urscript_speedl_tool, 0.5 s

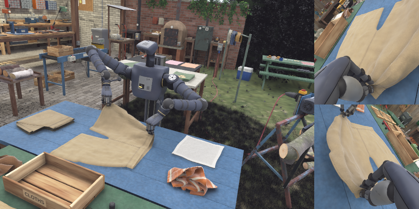R -302 680 1594, 0 100 0, 29 0 -96, 0, tips 15 37 125, 22 50 126, 6 53 127, -11 42 119, -27 49 110. L 21 749 1347, 0 100 1, 89 0 45, 0, tips 15 -37 125, 22 -51 126, 1 -52 125, -13 -48 122, -27 -49 110. Base. Camera 1621, 3 38 93, 100 -9 0

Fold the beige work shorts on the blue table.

speedl(in_tool([-0.052, 0.062, -0.085, 0.00, 0.00, 0.00]), a=5) # right
rq_move(255) # right
set_thumb([-0.002, 0.002, 0.001]) # right
set_index([0.000, 0.000, 0.000]) # right
set_middle([0.000, 0.000, 0.000]) # right
set_ring([0.000, 0.000, 0.000]) # right
set_little([0.000, 0.000, 0.000]) # right
speedl(in_tool([-0.017, -0.023, -0.037, 0.00, 0.00, 0.00]), a=5) # left
rq_move(255) # left
set_thumb([0.000, 0.000, 0.000]) # left
set_index([0.000, 0.000, 0.000]) # left
set_middle([0.000, 0.000, 0.000]) # left
set_ring([0.000, 0.000, 0.000]) # left
set_little([0.000, 0.000, 0.000]) # left
set_base([0.000, 0.000, 0.000])
